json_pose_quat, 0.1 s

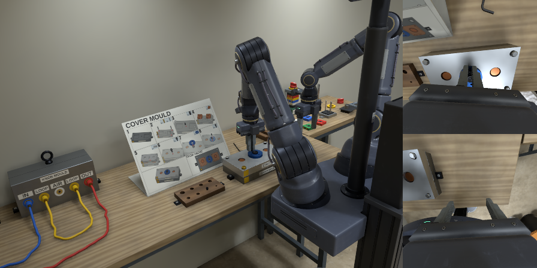R 319 -158 134, 0 0 -100, 1 -100 0, 77. L 408 82 87, 0 0 -100, -18 -98 0, 9. Base. Camera -566 901 732, 78 -47 -41, -54 -84 -7
{"right": {"position": [0.319, -0.158, 0.134], "rotation": [0.001, -1.000, -0.006, 0.000], "gripper": 0.077}, "left": {"position": [0.408, 0.082, 0.087], "rotation": [0.002, -0.996, 0.092, 0.001], "gripper": 0.009}, "base": [0.000, 0.000, 0.000]}

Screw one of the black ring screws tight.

{"left": {"position": [0.407, 0.079, 0.086], "rotation": [0.002, -0.947, 0.323, 0.001], "gripper": 0.000}}
